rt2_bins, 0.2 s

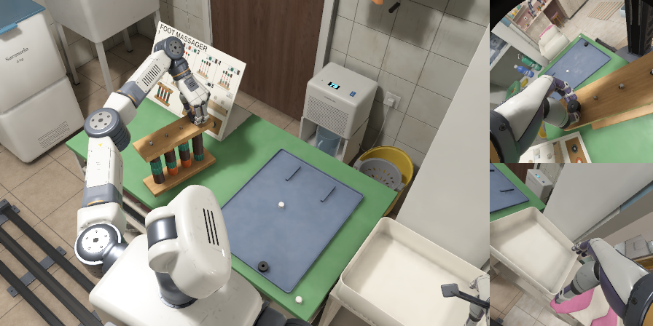R 355 -518 272, 0 0 -100, 100 0 0, 96, tips 15 -12 123, 21 106 124, 4 106 125, -13 107 122, -28 104 102. L 615 352 215, 0 0 -100, 26 96 0, 23, tips 15 -27 124, 24 -65 125, 6 -65 125, -10 -43 56, -22 -42 51. Base. Camera -203 -269 1186, 57 31 -76, 48 -88 0

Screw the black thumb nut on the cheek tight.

0 128 128 128 128 128 128 0 128 128 128 128 128 128 128 128 128 128 128 128 128 128 128 128 128 128 127 128 135 181 128 133 129 128 125 128 128 125 128 128 128 128 128 128 128 128 128 128
